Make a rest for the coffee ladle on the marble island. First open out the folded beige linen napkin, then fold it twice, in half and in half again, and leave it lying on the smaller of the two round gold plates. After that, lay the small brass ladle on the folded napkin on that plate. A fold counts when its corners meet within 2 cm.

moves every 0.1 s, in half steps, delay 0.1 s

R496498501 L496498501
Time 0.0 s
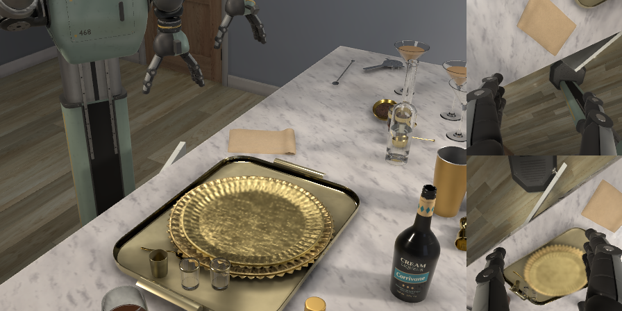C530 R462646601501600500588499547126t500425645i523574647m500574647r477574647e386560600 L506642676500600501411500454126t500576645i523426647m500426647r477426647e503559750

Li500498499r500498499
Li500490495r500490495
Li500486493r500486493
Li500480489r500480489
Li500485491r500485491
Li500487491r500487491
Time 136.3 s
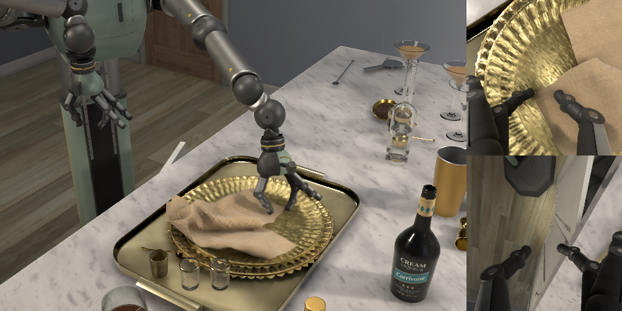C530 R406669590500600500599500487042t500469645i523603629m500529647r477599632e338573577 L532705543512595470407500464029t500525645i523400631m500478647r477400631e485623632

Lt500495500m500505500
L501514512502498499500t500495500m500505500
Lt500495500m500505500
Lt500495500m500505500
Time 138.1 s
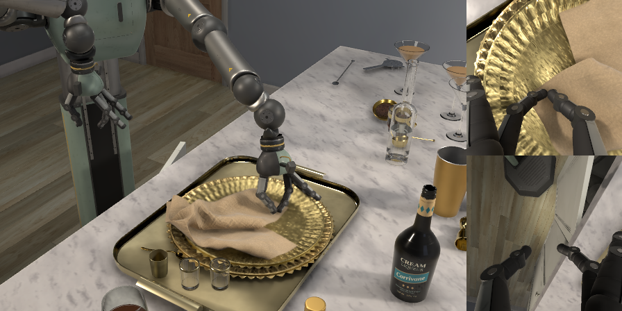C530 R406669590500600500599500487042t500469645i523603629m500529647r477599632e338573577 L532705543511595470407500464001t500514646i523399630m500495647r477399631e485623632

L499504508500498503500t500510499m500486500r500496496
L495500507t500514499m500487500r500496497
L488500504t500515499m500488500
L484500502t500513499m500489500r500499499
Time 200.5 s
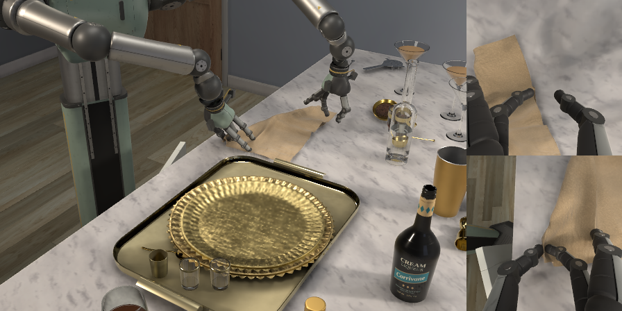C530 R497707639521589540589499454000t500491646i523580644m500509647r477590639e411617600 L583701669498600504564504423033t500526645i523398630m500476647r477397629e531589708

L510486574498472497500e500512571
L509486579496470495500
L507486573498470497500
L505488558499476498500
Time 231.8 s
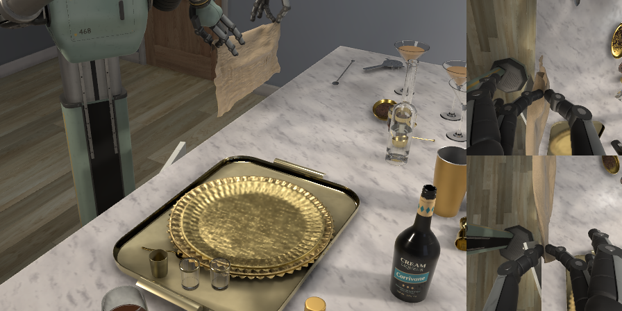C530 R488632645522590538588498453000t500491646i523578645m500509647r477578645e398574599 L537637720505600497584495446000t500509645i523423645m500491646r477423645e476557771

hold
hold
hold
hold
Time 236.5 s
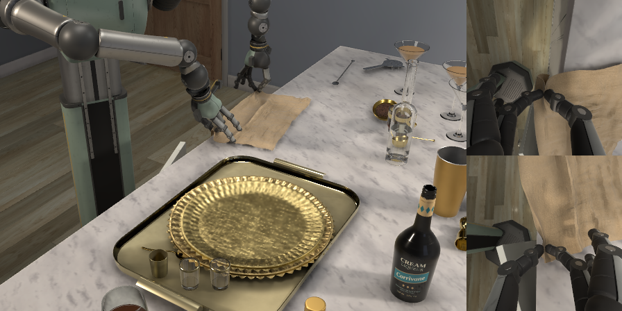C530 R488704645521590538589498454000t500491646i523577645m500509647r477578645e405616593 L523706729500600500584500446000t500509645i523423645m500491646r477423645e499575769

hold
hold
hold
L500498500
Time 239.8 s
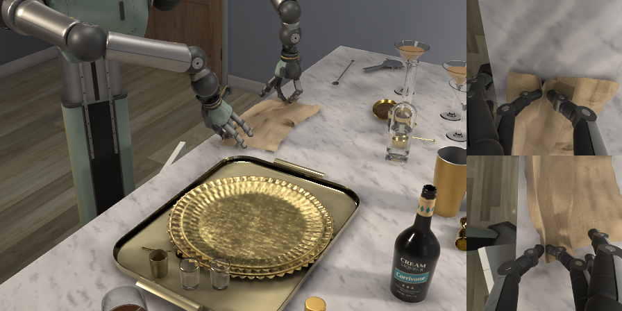C530 R496705640524589539588497453000t500491646i523577645m500509647r477578645e408617597 L549707712500600500584500446017t500518645i523403633m500483646r477406636e515589759

Lt500503500
hold
hold
hold
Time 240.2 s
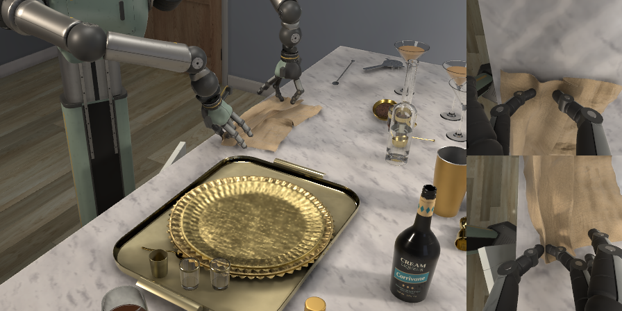C530 R496705640524589539588497453000t500491646i523577645m500509647r477578645e408617597 L549707712500600500584500446026t500523645i523398629m500479647r477398629e515589759

L496496501
L496494501
L498488501
L498480501
L494472502
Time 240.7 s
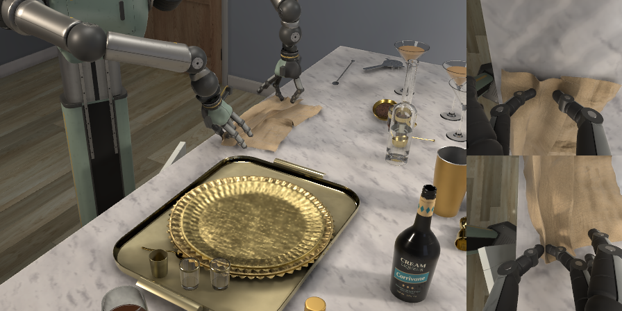C530 R496705640524589539588497453000t500491646i523577645m500509647r477578645e408617597 L549705712500600500584500446026t500523645i523398629m500479647r477398629e514588760

L489466506
L483472514498504501500
L477486523498510501500e483484514
L475494527500512500500e484490515
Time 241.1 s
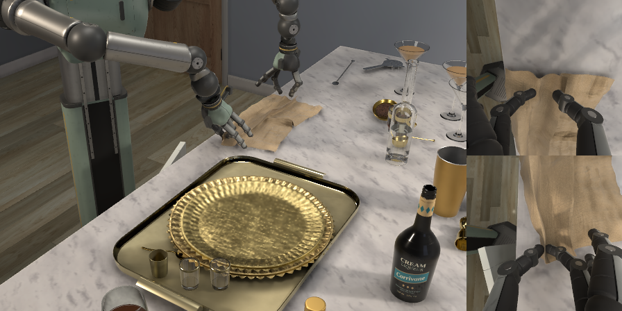C530 R496705640524589539588497453000t500491646i523577645m500509647r477578645e408617597 L546700714500600499582500443026t500523645i523398629m500479647r477398629e510583762

L477496526500512500500
L484498518500508500500
L491498507500504500500
hold
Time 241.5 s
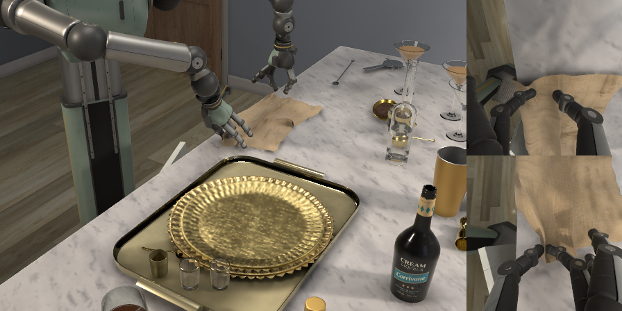C530 R496705640524589539588497453000t500491646i523577645m500509647r477578645e408617597 L543700718500600500578500438026t500523645i523398629m500479647r477398629e507581765

hold
L498498501
hold
hold
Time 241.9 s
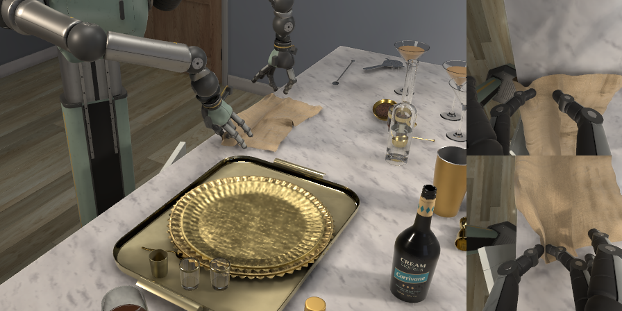C530 R496705640524589539588497453000t500491646i523577645m500509647r477578645e408617597 L543700718500600500578500438026t500523645i523398629m500479647r477398629e508581764

L502508493500496500500
L508522484499492498500
L510530480500490497500
L510526480502490499500
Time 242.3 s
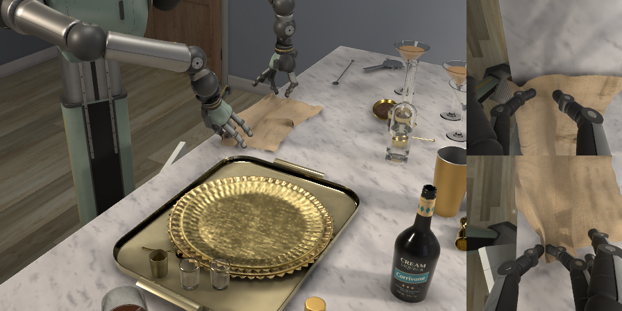C530 R496705640524589539588497453000t500491646i523577645m500509647r477578645e408617597 L545704715500600500581499442026t500523645i523397629m500479647r477398629e511585763

L506512485500492500500
L501506494499494498500
L497504500499496498500
L496502501
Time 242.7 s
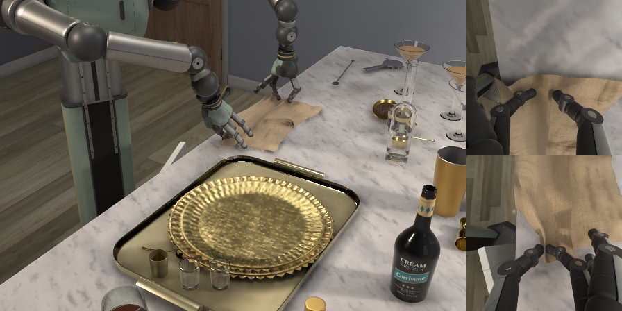C530 R496705640524589539588497453000t500491646i523577645m500509647r477578645e408617597 L546707713501600499584499446026t500523645i523397629m500479647r477398629e513587761

L498502501
L498502501
hold
hold
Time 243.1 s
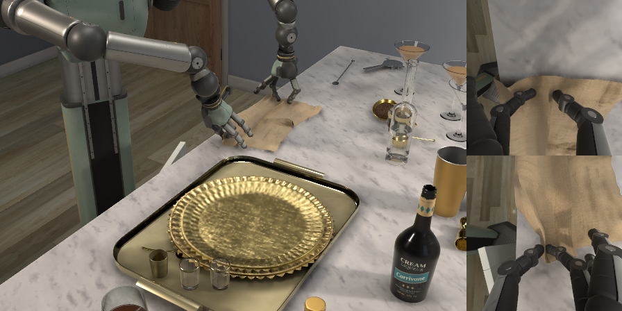C530 R496705640524589539588497453000t500491646i523577645m500509647r477578645e408617597 L546708713500600499584499446026t500523645i523398629m500479647r477398629e513588761

hold
hold
L497500500
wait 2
L498500501
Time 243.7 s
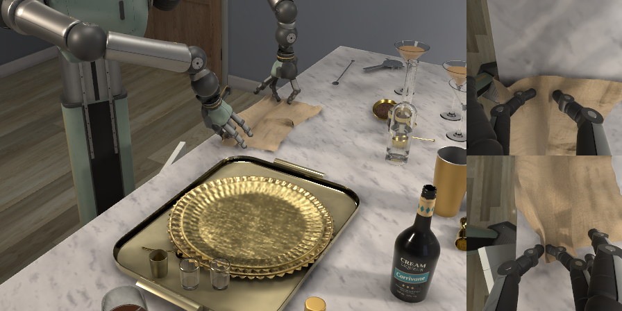C530 R496705640524589539588497453000t500491646i523577645m500509647r477578645e408617597 L546708713500600499584499446026t500523645i523398629m500479647r477398629e513588761

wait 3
L496498501
hold
L498500501
L498502501
hold
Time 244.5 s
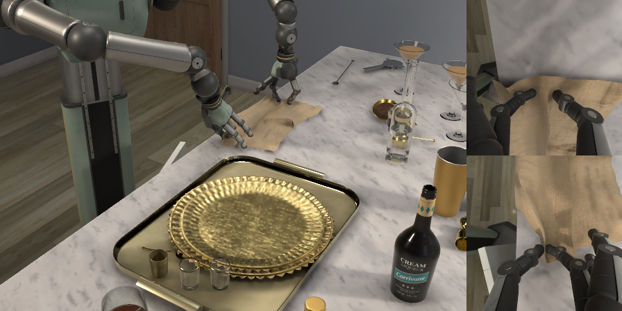C530 R496705640524589539588497453000t500491646i523577645m500509647r477578645e408617597 L546708713500600499584499446026t500523645i523398629m500480646r477398629e514588761

hold
hold
L497500500501500502500
L497500500502500503500
hold
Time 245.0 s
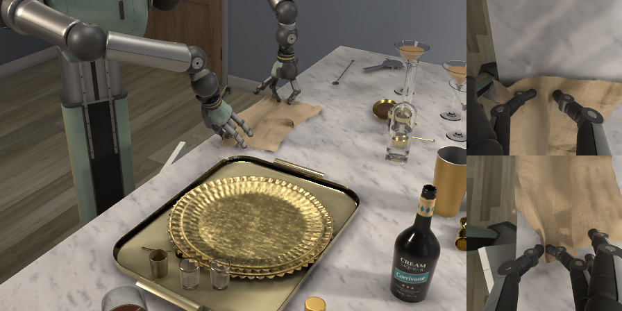C530 R496705640524589539588497453000t500491646i523577645m500509647r477578645e408617597 L547708713499600500584501446025t500523645i523398629m500479646r477398629e514589760

Lm500499500
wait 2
L497502502t500500501
L497502502499500498500
L496500501498500497500
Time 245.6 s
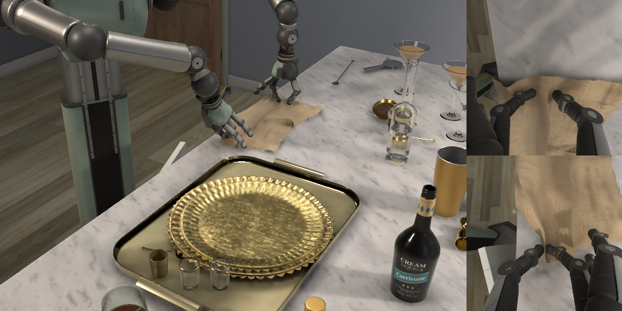C530 R496705640524589539588497453000t500491646i523577645m500509647r477578645e408617597 L547708713499600500584501446026t500522645i523398629m500479646r477398629e514589760

hold
L497500502m500500501
hold
hold
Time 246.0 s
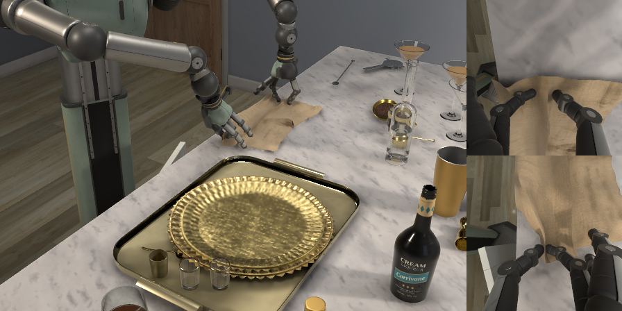C530 R496705640524589539588497453000t500491646i523577645m500509647r477578645e408617597 L546708713500600499584499446025t500522645i523398629m500480647r477398629e513588761

hold
L498502501
L509502493
L522500485
L532500480m500499500
L540502476502500499500
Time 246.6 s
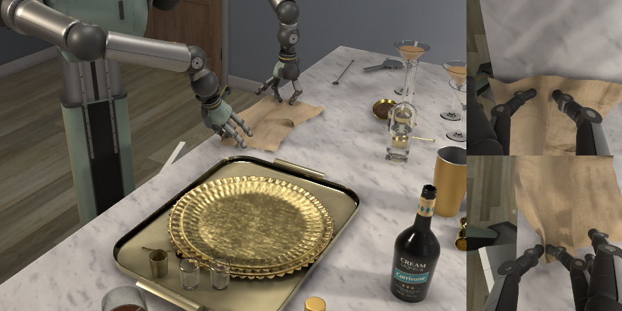C530 R496705640524589539588497453000t500491646i523577645m500509647r477578645e408617597 L550708711500600499584499446025t500522645i523397629m500479647r477398629e516591759

L541502475
L541500475t500501499
L540500476500500500500
L539500475
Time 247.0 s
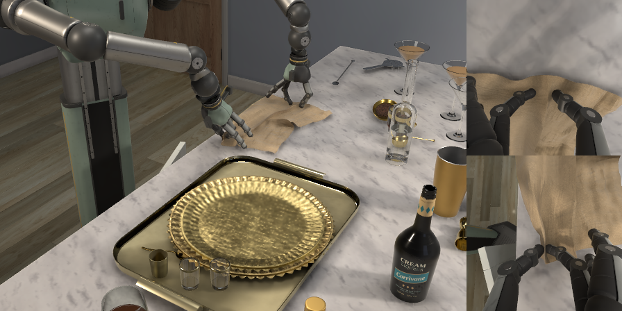C530 R496705640524589539588497453000t500491646i523577645m500509647r477578645e408617597 L559708706501600500584500446026t500522645i523397629m500479647r477398629e520597754

L535500477
L529500482
L515500490t500499500i500500501m500503499
Lt500495499i500502502m500508498r500503503
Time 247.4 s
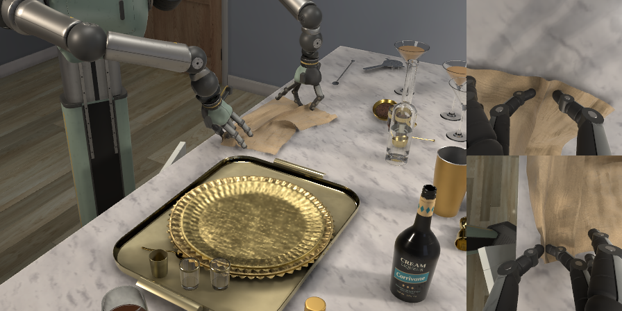C530 R496705640524589539588497453000t500491646i523577645m500509647r477578645e408617597 L567708701500600500584500446027t500523644i523397629m500479646r477398629e523603751

Lt500493498i500506505m500512496r500506505
Li500506505m500510497r500506505
Lt500497499i500506505m500504499r500506505
Lt500498500i500506505r500506505
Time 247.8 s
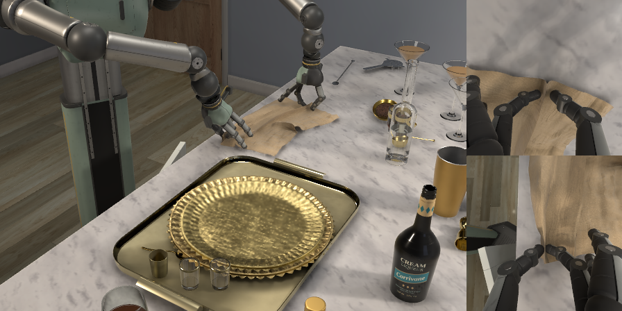C530 R496705640524589539588497453000t500491646i523577645m500509647r477578645e408617597 L567709701500600500584500446010t500517643i523402633m500489643r477403634e523603751

Li500506504m500500501r500506504
L497494500i500503502m500499501r500503502
L497490500t500502501i500496497m500495502r500495496
L498480501t500505502i500490492m500492503r500489492
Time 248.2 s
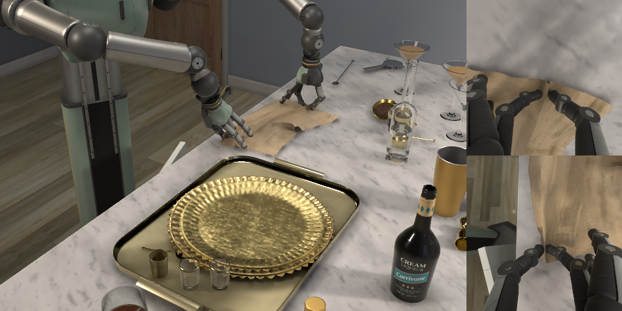C530 R496705640524589539588497453000t500491646i523577645m500509647r477578645e408617597 L567708701500600500584500446009t500516643i523408637m500489644r477409638e523603751

L497468502t500505502i500490492m500492502r500490492
L492462503500500500500
L486462508
L478472515
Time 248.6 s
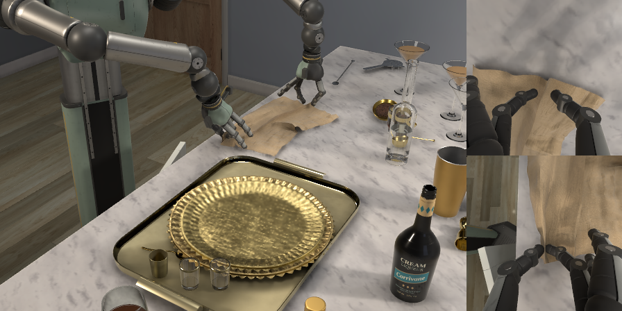C530 R496705640524589539588497453000t500491646i523577645m500509647r477578645e408617597 L566702701500600500584500446022t500520645i523398629m500481646r477398630e522599753

L473482521t500501500
L459490529
L445494541
L439500545
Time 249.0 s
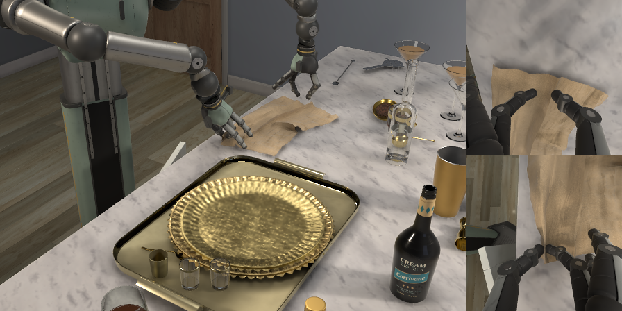C530 R496705640524589539588497453000t500491646i523577645m500509647r477578645e408617597 L559699706500600500584500446023t500521645i523397629m500480646r477398630e516591758

L439506545e468474530
L450508537e476484521
L463508527
L480506516501500502500
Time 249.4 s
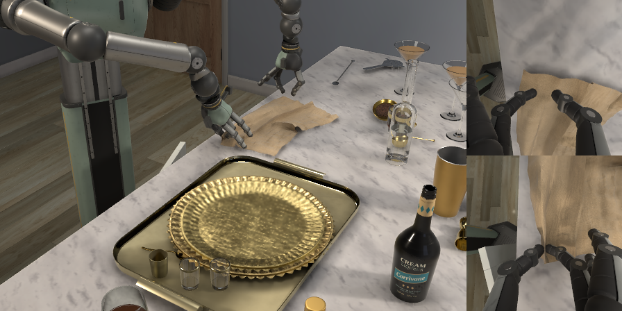C530 R496705640524589539588497453000t500491646i523577645m500509647r477578645e408617597 L548700715501600500584500446023t500521645i523397629m500480646r477398630e510585764

hold
hold
hold
hold
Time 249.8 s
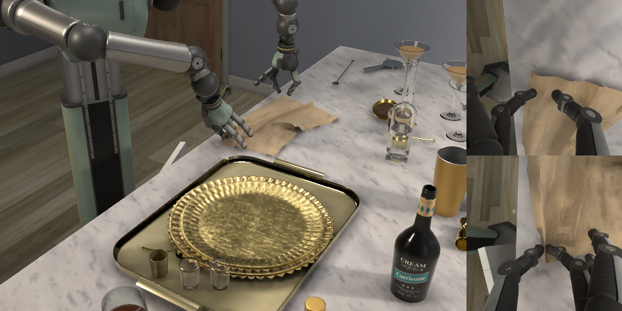C530 R496705640524589539588497453000t500491646i523577645m500509647r477578645e408617597 L547701716500600501584501446023t500521645i523397629m500480646r477398630e510585764

L491506502500506500500
L484518500500516500500
L482526496499520498500
L482528496499520498500
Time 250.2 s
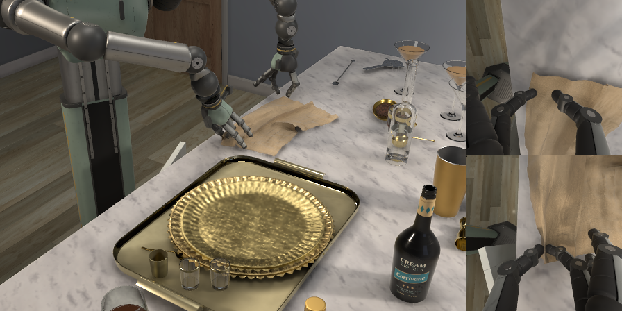C530 R496705640524589539588497453000t500491646i523577645m500509647r477578645e408617597 L545704716500600501580501440023t500521645i523397629m500480646r477398630e511586763

L486526498499516498500
L492520499500512500500
L496512501500508500500
hold
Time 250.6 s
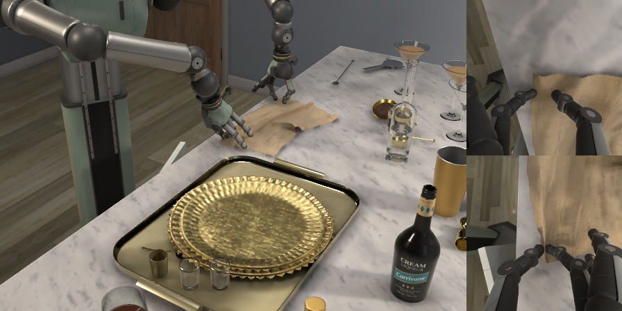C530 R496705640524589539588497453000t500491646i523577645m500509647r477578645e408617597 L543708716500600500573500431022t500521644i523397629m500481646r477398630e512587762

L497504502
Lt500501501m500499501
hold
L496502501
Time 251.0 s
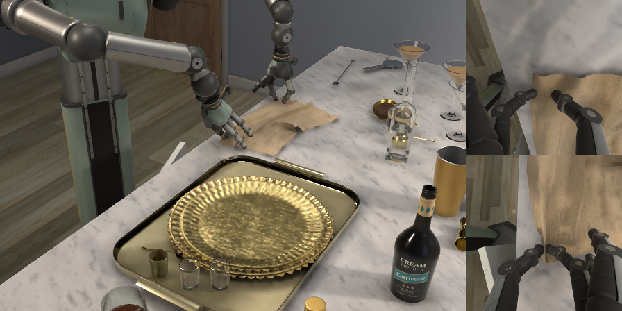C530 R496705640524589539588497453000t500491646i523577645m500509647r477578645e408617597 L543708716501600500572500431022t500521645i523397629m500481646r477398630e512587762

Lt500502501
Lm500498502
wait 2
Lt500500501m500499501
Lt500496500m500503500
L498502501t500495500m500505500
Lt500494500
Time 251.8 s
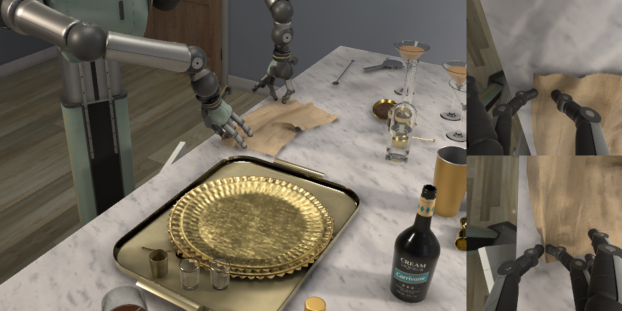C530 R496705640524589539588497453000t500491646i523577645m500509647r477578645e408617597 L543708716500600500572500431017t500519645i523397629m500484646r477398630e512587762

Lt500495500m500505500
Lt500495500m500505500
Lt500495500m500505500
Lt500495500m500505500
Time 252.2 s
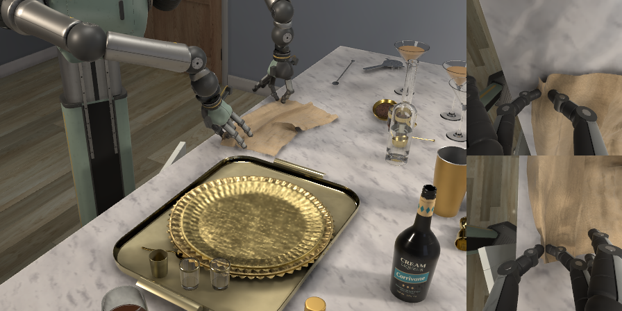C530 R496705640524589539588497453000t500491646i523577645m500509647r477578645e408617597 L543708716500600500572500431007t500514645i523397629m500489647r477398630e512587762

Lt500495500m500505500
L497500502t500495500m500505500
Lt500499500m500506500
L497502502m500504499
Lt500491497i500502501m500512495r500501501
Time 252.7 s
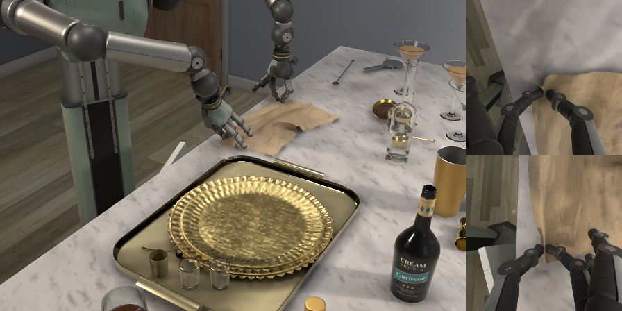C530 R496705640524589539588497453000t500491646i523577645m500509647r477578645e408617597 L543708716500600500572500431003t500512646i523397629m500492648r477398630e512587762

Lt500483492i500506505m500523487r500505504
Lt500476487i500506505m500532479r500506505
Li500506505r500506505
Li500506505r500506505
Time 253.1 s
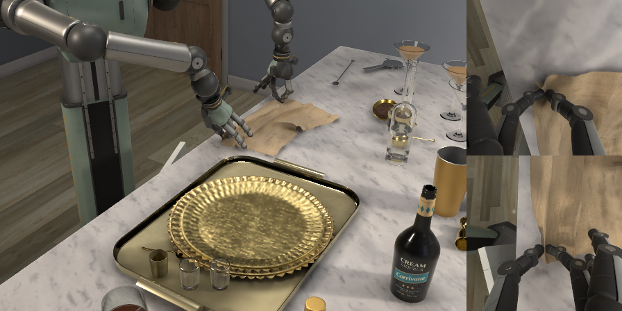C530 R496705640524589539588497453000t500491646i523577645m500509647r477578645e408617597 L543708716500600500572500431000t500510645i523403634m500493646r477403634e512587762

Li500507505r500506505
Li500507504r500507505
Li500507504
R500486500500500497500 L498488501500496500500i500507504
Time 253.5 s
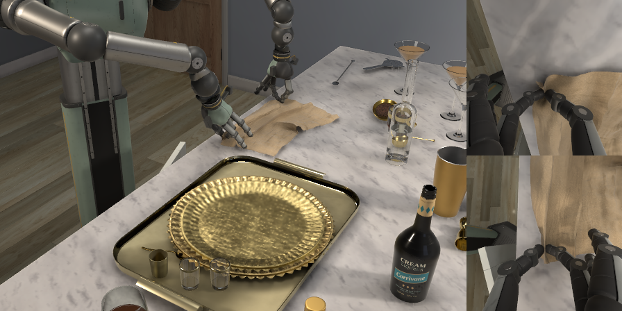C530 R496705640524589539588497453000t500491646i523577645m500509647r477578645e408617597 L543708716500600500572500431000t500510645i523412640m500493646r477410640e512587762

R503468500499500496500 L502470499500492500500i500507504r500502501
R506444498498500494500 L506442495500486500500i500507504r500503501
R509424495499500493500 L509420493499480498500i500506503r500503502
R512412496498500491500e495448494 L511408491499480498500r500504502
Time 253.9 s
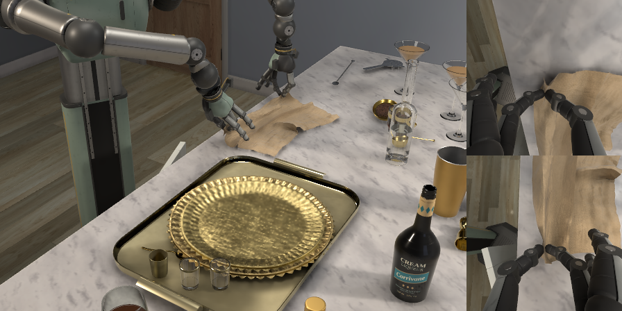C530 R498694639527588538588493453000t500491646i523577645m500509647r477578645e407612595 L545697715501600500579499438000t500510645i523420644m500493646r477414641e508582764

R510408497498500491500 L511402491499482498500i500503501r500505502
R513404497497500492500 L513400494498488497500r500502501
R513406494498500494500 L516402495r500503501
R513406497498500494500 L515404496498498497500r500504502
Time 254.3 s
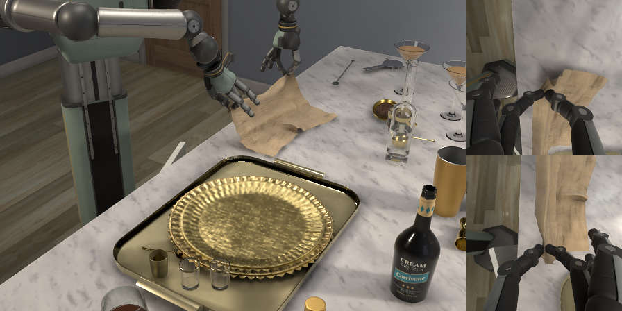C530 R501674639532587536588487454000t500491646i523577645m500509647r477578645e405600595 L548676713503600498584497446000t500510645i523423645m500493646r477417643e502576767

R512404496496500495500e500442513 L515402496498500497500r500504502e476458496
R501404502e500440516 L506402501498500497500r500503501e468446492
R486408511498500501500e496446514 L492404509
R472412519502500506500e493448513 L475406520
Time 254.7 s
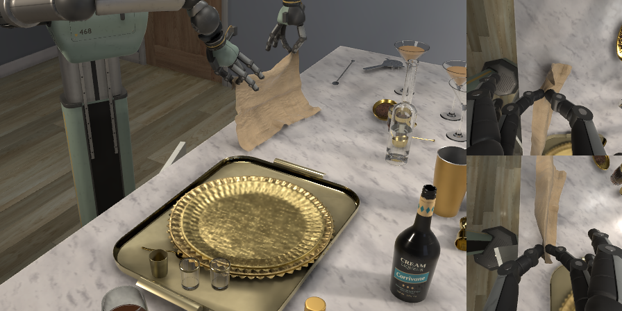C530 R502653639534587535587485454000t500491646i523577645m500509647r477578645e404588597 L550655713505600497584494446000t500510645i523423645m500494646r477422645e495566766

R460418527503500510500 L460414527
R455424530503500513500 L454420532
R455426530503500513500 L456424532
R463440524503500510500t500514494m500480491 L463438524
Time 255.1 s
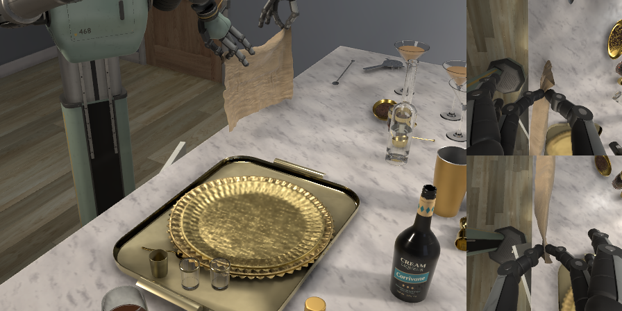C530 R494636645526589536588493453000t500491646i523577645m500509647r477578645e401577599 L541637719505600497584494446000t500510645i523423645m500494646r477422645e481558770

R474458515502500506500m500481491 L472458517501500502500
R486478508m500480491 L485476510
Rm500481491
L498498501
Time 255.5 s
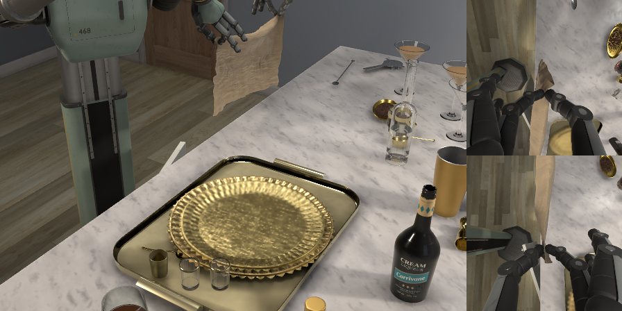C530 R490631647524590537588496453000t500491646i523577645m500509648r477578645e400574600 L538632721505600497584495446000t500510645i523423645m500494646r477422645e476556770

hold
hold
hold
R494498499500500500500
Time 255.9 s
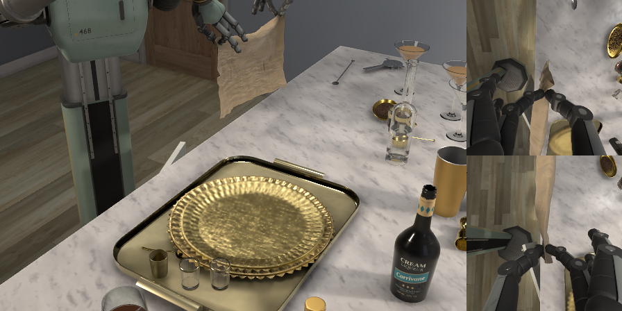C530 R490631648524590537588496453000t500491646i523577645m500509648r477578645e400574600 L538632721504600497584495446000t500510645i523423645m500494646r477422645e476556770

R493498501 L494498502
L494498502
hold
hold
